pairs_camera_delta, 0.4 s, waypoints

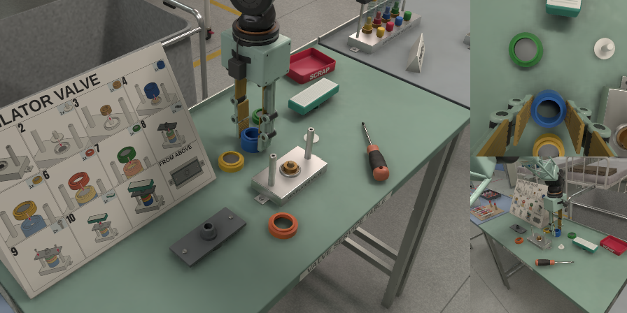R 41 -53 1128, 0 76 65, 70 46 -54, 54. Camera 736, 0 -75 -66

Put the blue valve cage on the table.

position x=+0 y=+1 z=+0 rotation rx=+0.0 ry=-0.1 rz=+0.1 grip=+19
